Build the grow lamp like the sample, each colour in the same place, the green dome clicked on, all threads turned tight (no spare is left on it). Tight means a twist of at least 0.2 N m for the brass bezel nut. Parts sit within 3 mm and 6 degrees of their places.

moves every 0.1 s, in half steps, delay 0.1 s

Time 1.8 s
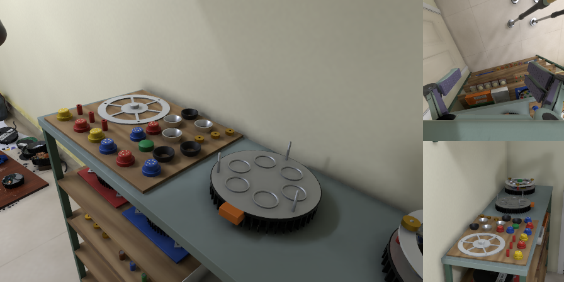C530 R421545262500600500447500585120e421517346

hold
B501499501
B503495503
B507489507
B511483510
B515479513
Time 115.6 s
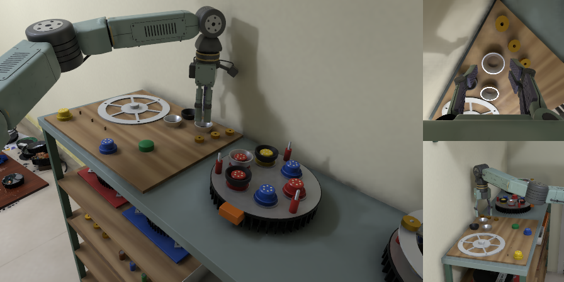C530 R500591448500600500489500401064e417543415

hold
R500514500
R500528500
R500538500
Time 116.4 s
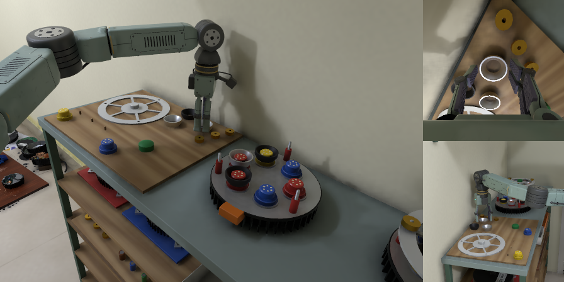C530 R500600448500600500489500401064e416547416

hold
hold
R500500500500500500486
hold
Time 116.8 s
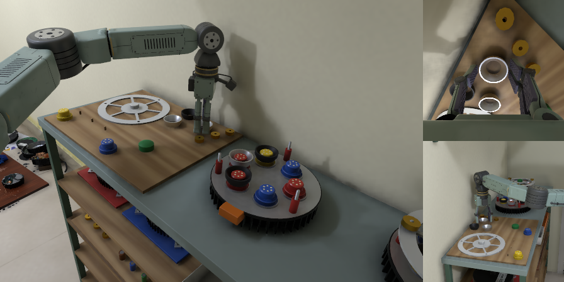C530 R500601448500600500489500401064e416547416

hold
hold
hold
hold
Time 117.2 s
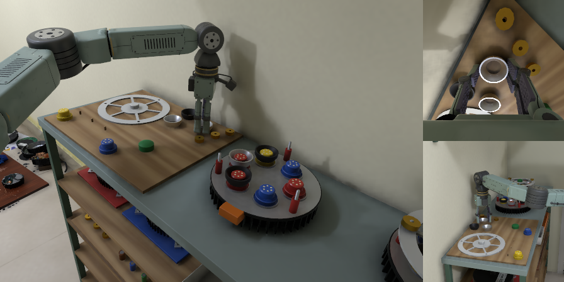C530 R500601448500600500489500401053e416547416

R500500500500500500495
hold
hold
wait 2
R502472500500502500500
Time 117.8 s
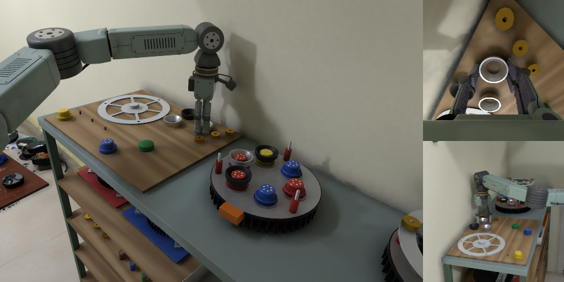C530 R500601448500600500489500401052e416547416

R507444494
R522426472500506500500
R539428451500508500500
R554440435500508502500
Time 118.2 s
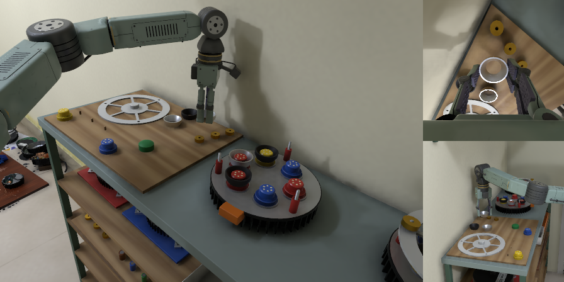C530 R504588443500600500485500401052e419541415

R562452425500508500500
R565466420500508500500
R566472419498510500500
R566478419498510500500
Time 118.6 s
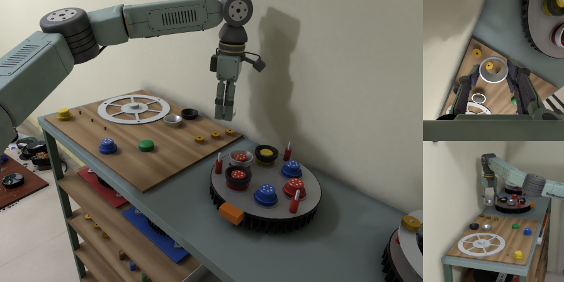C530 R516580429500600501480500402052e427537413

R568482417500508500500
R566486418500508500500
R566486418500508498500
R568490417500508498500
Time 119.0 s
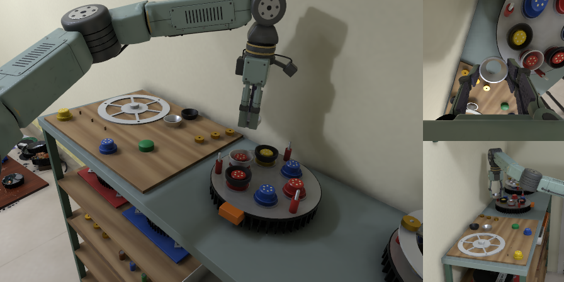C530 R530576412499600500474500403052e441534409

R570494417500508498500
R570500417500510500500
R566504419500510500500
R554510435500508500500
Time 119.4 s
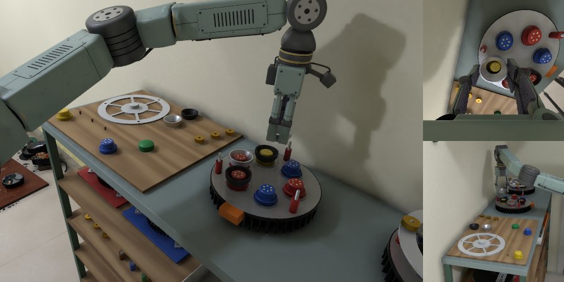C530 R545575394499600500468500405052e455533402

R539514451500508498500
R520510474
R506504492
hold
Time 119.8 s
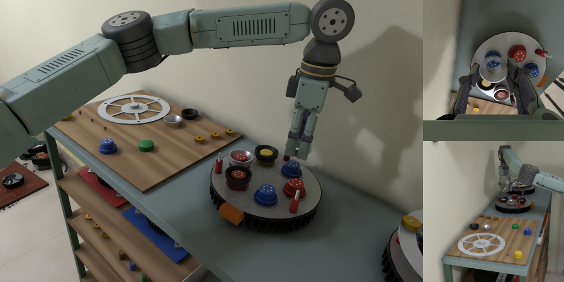C530 R552577385500600500464500407052e464534397

hold
R499516502
R499530502
R499536502
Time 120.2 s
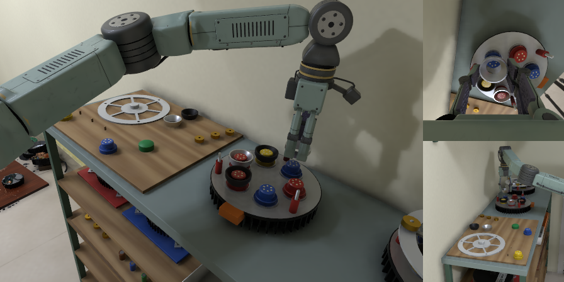C530 R552579386500600500464500407052e464534397

R500534500
R500532500e500524508
R500530500
R500522500
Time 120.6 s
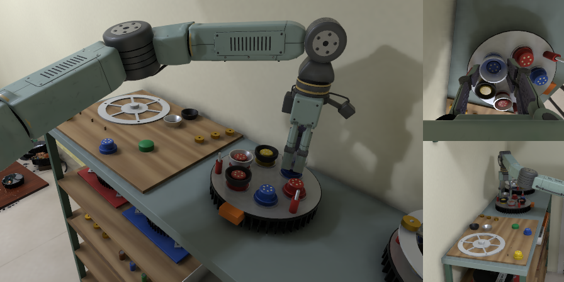C530 R552587386500600500464500407052e463538399

R500516500
R500508500
hold
hold
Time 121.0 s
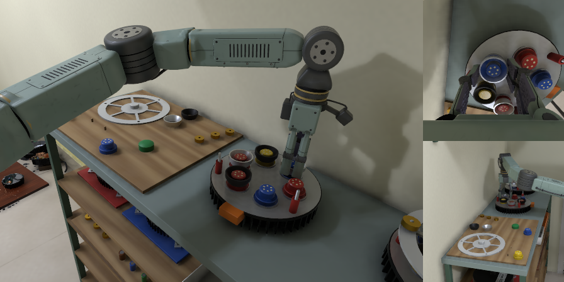C530 R552589386500600500464500407052e463541400

R500502500500500500511
hold
hold
hold
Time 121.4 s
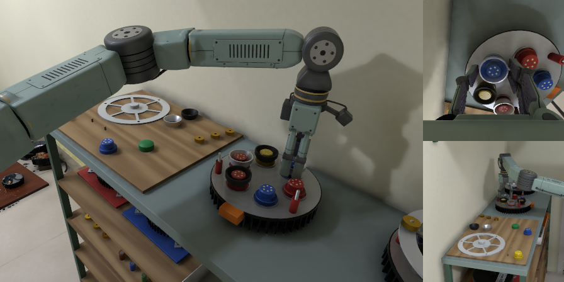C530 R552590386500600500464500407063e463541400

hold
hold
R500472500
R499446502
R488442511500496500500
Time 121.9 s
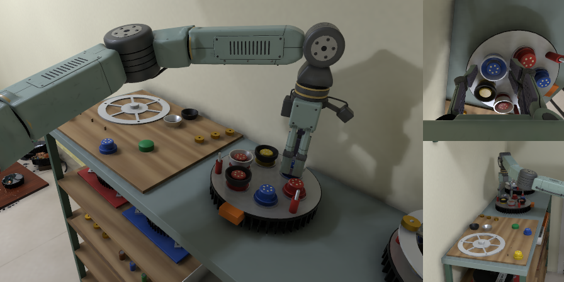C530 R552586386500600500464500407064e463540400

R473458523500492500500
R450476546500488500500
R431492563500486500500
R420500576500484500500
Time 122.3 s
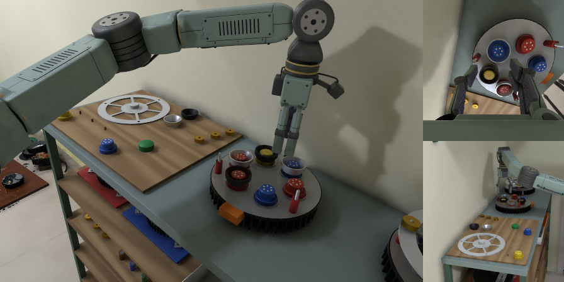C530 R544578393500600500470500405064e458535401

R419504574500486502500
R419506574499486502500
R418508574498486500500
R419510574500484500500
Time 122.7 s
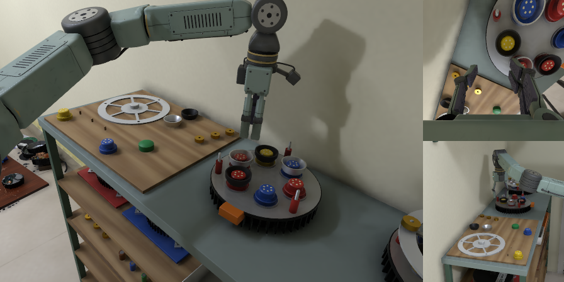C530 R527579408500600500480500402064e440535409

R418512574500484502500
R421514571500486502500
R419514572500486502500
R421514571500486500500
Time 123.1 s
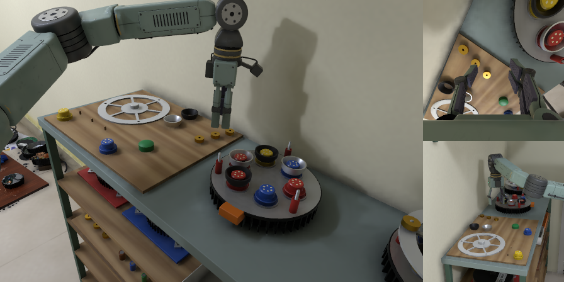C530 R510582424500600500491500400064e423537413

R419514574500486500500
R419518574500484500500
R419520574500484502500
R421522573500486502500
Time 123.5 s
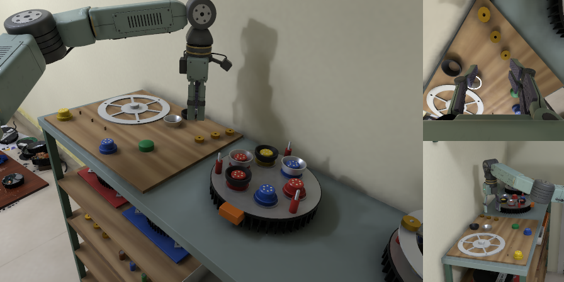C530 R493585439501600500502500400064e408539414

R425522570500486500500
R438524557500484500500
R456522540500486502500
R476514520500492502500
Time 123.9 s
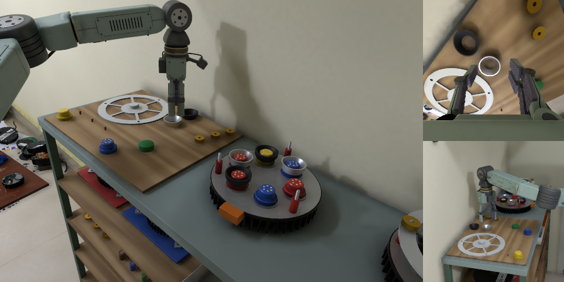C530 R478590452500600500513500401064e398542414

hold
R500500500
hold
R500502500
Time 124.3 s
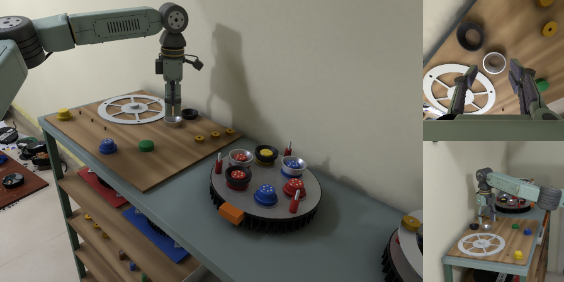C530 R476591454500600500515500401064e396543413

R501514498
R501528496
R501538498
R500538500
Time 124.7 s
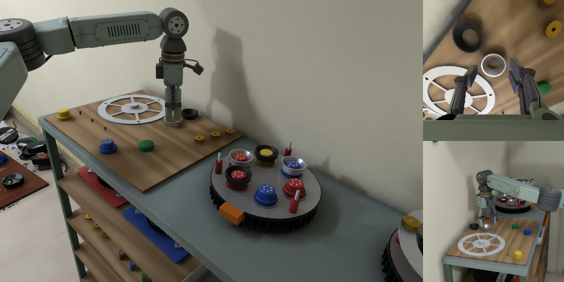C530 R476595453500600500515500401064e396544414

R500530500
R500518498
R500506500
R500502500
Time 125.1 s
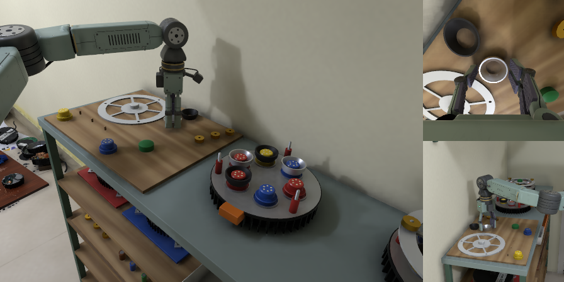C530 R476601453500600500515500401064e395547414

R500500500500500500486
R500500500
hold
hold
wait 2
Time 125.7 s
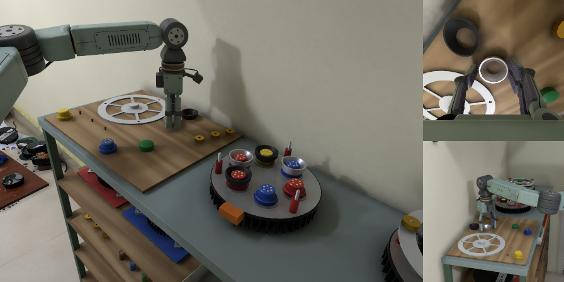C530 R476601453500600500515500401061e395547414

hold
hold
hold
R500500500500500500495
hold
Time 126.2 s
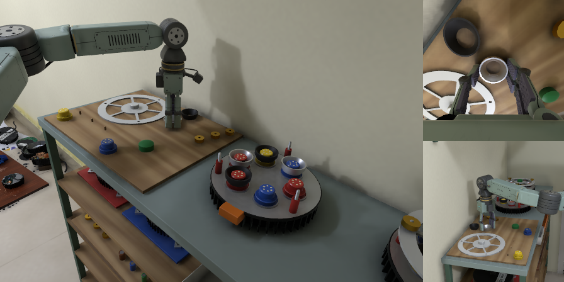C530 R476601453500600500515500401053e395547414

hold
hold
hold
R501472498500498500500
R505444495
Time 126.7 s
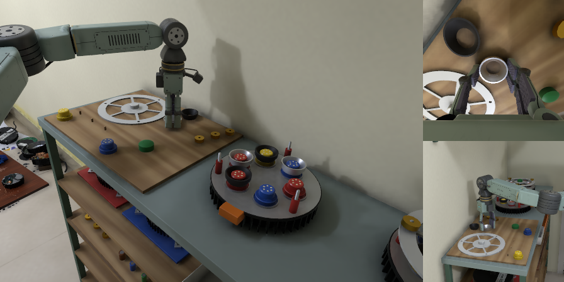C530 R476600453500600500515500401052e395547414

R524428471500494500500
R545434448500492500500
R563446429500492500500e539474500
R571458420500490500500
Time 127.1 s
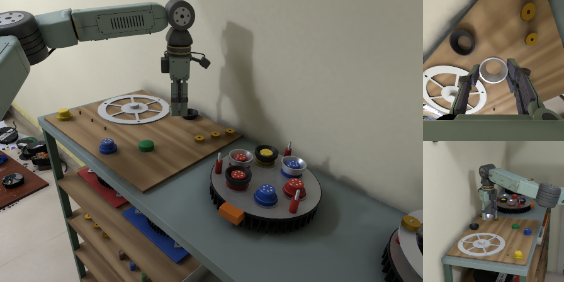C530 R483586446500600500519500402052e399540413

R570470419500490500500
R573474414500490500500
R575478413498490500500
R574482416498490499500
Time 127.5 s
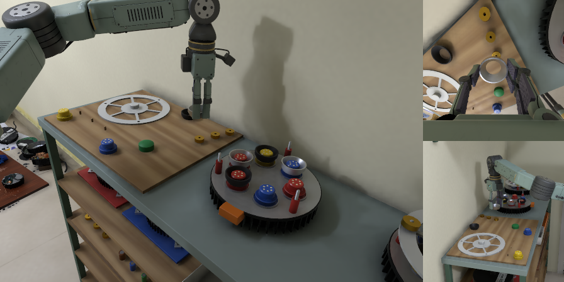C530 R498580428499600501527501404052e409535413

R574486416500490498500
R573486414500490500500
R573490414500492500500
R575490413500492498500
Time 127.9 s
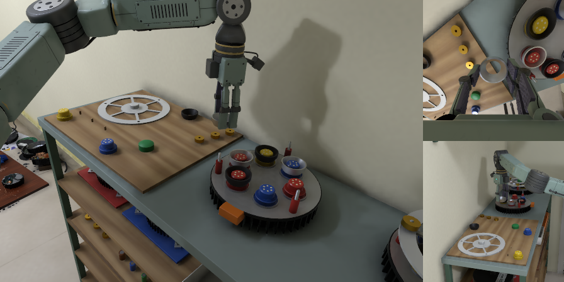C530 R514577410499600500534500406052e423531412

R575492413500490498500
R575494413500490500500
R575496413500490500500
R575498413500490498500
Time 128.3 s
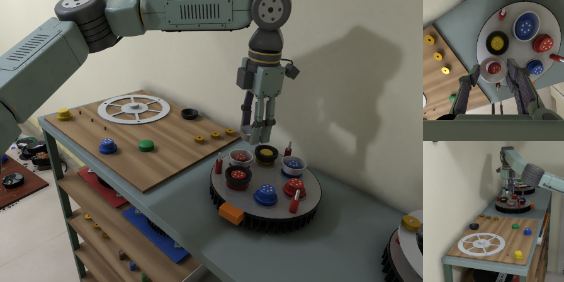C530 R530575392499600500540501408052e440528407

R575502413500490498500
R572504416500490498500
R559510430500490500500
R545514448500492498500
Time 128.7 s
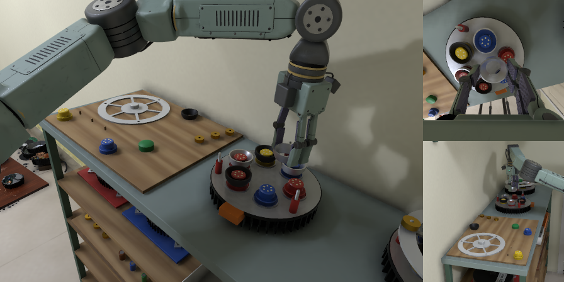C530 R545576374499600500547500412052e457527399

R526510473
R508502492500498498500
hold
hold
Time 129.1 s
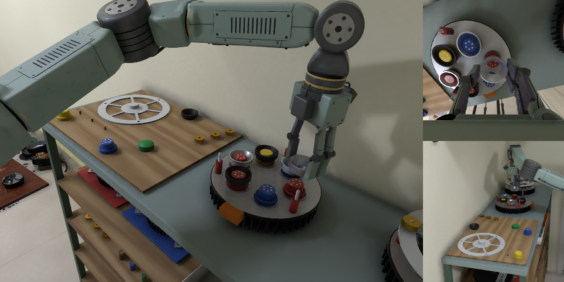C530 R550577369500600500550500413052e464528394

R498516500
R498530500
R498536500
R498534500
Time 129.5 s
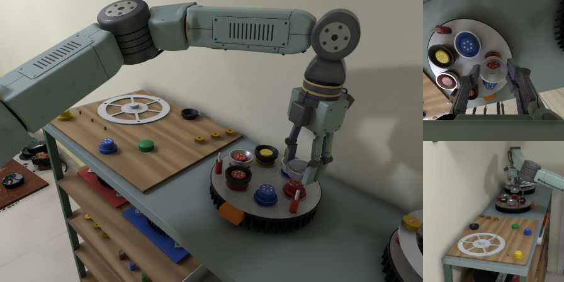C530 R549581369500600500549500413052e463529395

R498532500
R498528500
R500522500
R500516500
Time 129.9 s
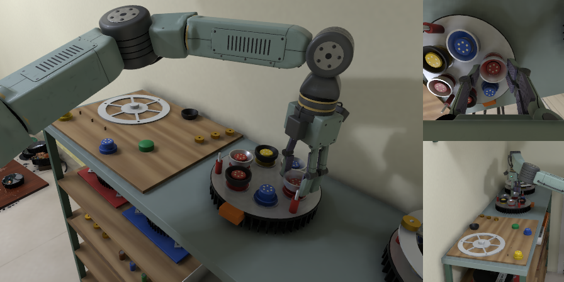C530 R549588369500600500549500413052e463532397

R500510500
hold
hold
R500502500500500500512
hold
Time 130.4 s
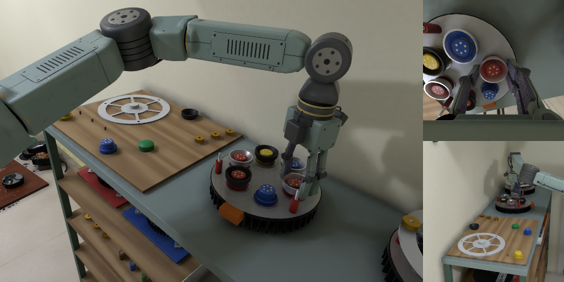C530 R549589369500600500549500413052e463533397

hold
hold
hold
hold
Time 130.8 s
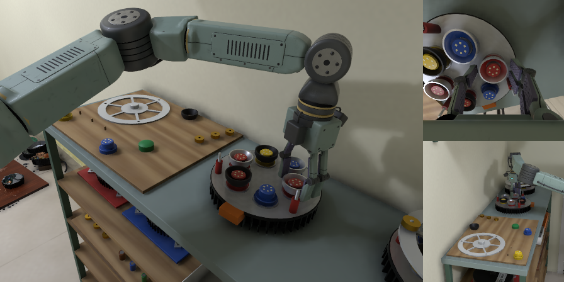C530 R549589369500600500549500413065e463533397

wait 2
R500472500
R499446502500502500500
R491444515500516502500
R479458532499532504500
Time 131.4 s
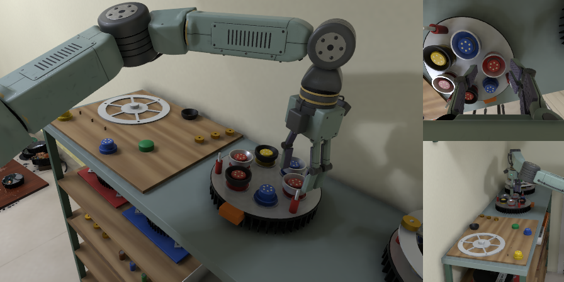C530 R549582369500600500548500412065e463530396

R464476561499546504500
R451490582499552504500
R443500593500554506500
R441502595500556506500
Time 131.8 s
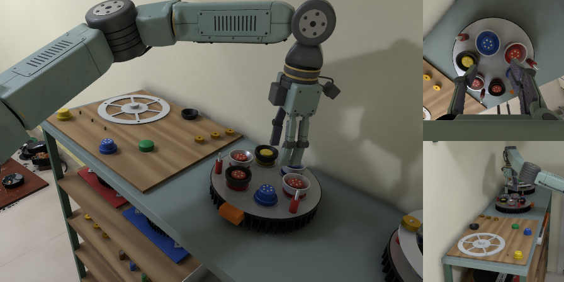C530 R540578383497600500516500401065e456530400

R441504593500556506500
R441506593500556506500
R443508593501556506500
R443510593503556505500
